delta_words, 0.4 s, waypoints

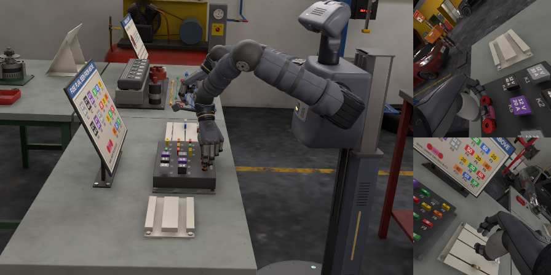R -35 571 1943, 0 100 0, -100 0 -4, 23, tips 14 28 124, 24 66 125, 6 65 125, -10 40 66, -22 39 60. L 26 670 1573, 0 100 0, -30 0 96, 17, tips 14 -31 124, 23 -64 125, 6 -63 125, -10 -40 64, -21 -40 58. Base. Camera 1554, 2 35 94, 100 -5 0

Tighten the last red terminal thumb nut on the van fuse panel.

R right 0 close 1t500500500i500500500m500500500r500500500l500500499 L up 1 near 1 cw 1 close 16t504485495i499508498m499508496r500500497l500500497 B500500500
